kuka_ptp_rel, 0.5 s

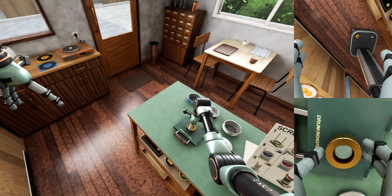R joints 28 8 63 6 -91 32, 562 -304 43, 0 -1 -100, 82 -57 0, 63, tips 0 -41 145, 12 40 147, -12 39 146. L joints -5 143 117 -42 65 -73, 411 362 472, 0 0 -100, 0 -100 0, 126, tips 0 75 145, 12 -74 147, -12 -74 147. Torso joints 820. Base. Camera 134 -1 782, 69 -1 -72, -2 -100 0

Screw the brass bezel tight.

R: PTP_REL {A1 -0.11, A2 0.04, A3 0.16, A4 0.00, A5 0.11, A6 -55.98}
R: GRIP(64.0)
